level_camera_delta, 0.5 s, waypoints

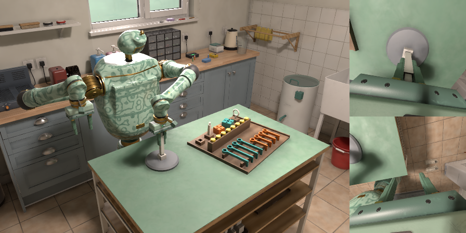R -419 656 1132, 0 100 1, -79 0 -62, 60. L -73 785 1219, 0 100 0, -80 0 -60, 17. Base. Camera 904, 0 47 88, 100 1 0

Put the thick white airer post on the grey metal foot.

R500500500 L500512500500500500483 B500500500
